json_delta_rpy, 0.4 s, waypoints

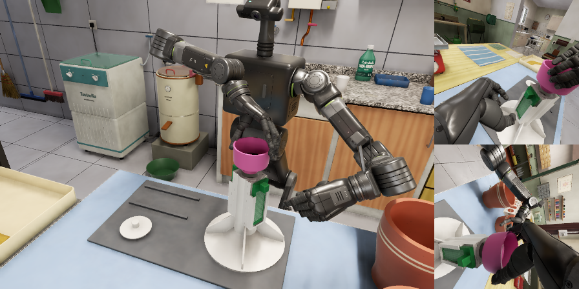R 460 197 331, 50 12 -86, -23 97 0, 95, tips 14 -8 124, 21 102 125, 4 101 126, -13 99 122, -28 98 105. L 490 336 247, -23 -73 -64, -95 32 -2, 20, tips 15 -23 124, 15 -72 125, 6 -43 74, -10 -40 66, -22 -40 59. Camera 1085 477 712, -74 -47 -48, -54 84 2

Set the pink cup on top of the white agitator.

{"right": {"position": {"x": 0.2, "y": 1.0, "z": -16.1}, "rotation": {"roll": 0.0, "pitch": 0.1, "yaw": -0.8}, "grip": 0.84, "thumb": {"thumb_x": -1.7, "thumb_y": 24.7, "thumb_z": 3.2}, "index": {"index_x": -0.6, "index_y": -13.6, "index_z": 2.9}, "middle": {"middle_x": -0.3, "middle_y": -10.4, "middle_z": 0.1}, "ring": {"ring_x": 0.9, "ring_y": -6.1, "ring_z": 0.7}, "little": {"little_x": -0.2, "little_y": 1.2, "little_z": -0.2}}, "left": {"position": {"x": -0.2, "y": 0.3, "z": 0.1}, "rotation": {"roll": 0.2, "pitch": 0.0, "yaw": -0.1}, "grip": 0.20, "thumb": {"thumb_x": 0.5, "thumb_y": -0.5, "thumb_z": 0.0}, "index": {"index_x": -0.1, "index_y": 0.2, "index_z": 0.0}, "middle": {"middle_x": 0.0, "middle_y": -0.1, "middle_z": 0.2}, "ring": {"ring_x": 0.0, "ring_y": 0.0, "ring_z": 0.2}, "little": {"little_x": 0.3, "little_y": 0.1, "little_z": -0.7}}}
